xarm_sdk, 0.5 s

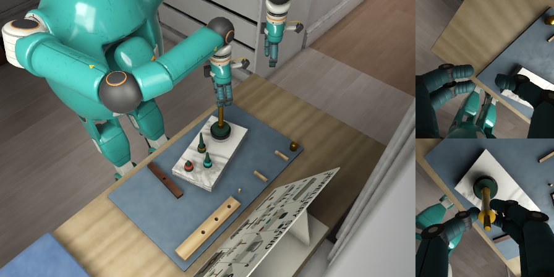R 388 111 205, 1 1 -100, 87 -49 0, 11, tips 0 -15 144, 12 15 146, -12 12 145. L 401 340 224, 1 0 -100, 65 -76 0, 26, tips 0 22 129, 12 -21 130, -12 -21 131. Base. Camera 915 -478 980, -45 45 -77, 73 69 -2
right.set_servo_cartesian([388.2, 111.3, 205.0, 179.8, -0.5, 60.8])
right.set_gripper_position(75)
right.move_thumb(0.0, -14.5, 144.3)
right.move_index(11.5, 14.8, 145.7)
right.move_middle(-11.5, 12.5, 144.8)
left.set_servo_cartesian([401.4, 339.5, 223.5, 179.7, -0.3, 40.7])
left.set_gripper_position(172)
left.move_thumb(0.0, 21.6, 129.0)
left.move_index(11.5, -21.3, 130.3)
left.move_middle(-11.5, -20.7, 130.7)
base.move(0.0, 0.0, 0.0)

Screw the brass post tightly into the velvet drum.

right.set_servo_cartesian([387.4, 108.7, 204.7, 179.5, -0.1, 127.6])
right.set_gripper_position(73)
right.move_thumb(0.0, -14.8, 144.1)
right.move_index(11.5, 14.6, 145.5)
right.move_middle(-11.5, 11.9, 144.6)
left.set_servo_cartesian([401.4, 339.6, 223.3, 179.8, -0.3, 40.7])
left.set_gripper_position(169)
left.move_thumb(0.0, 21.2, 129.0)
left.move_index(11.5, -21.0, 131.1)
left.move_middle(-11.5, -20.6, 130.8)
base.move(-0.1, 0.1, 0.0)
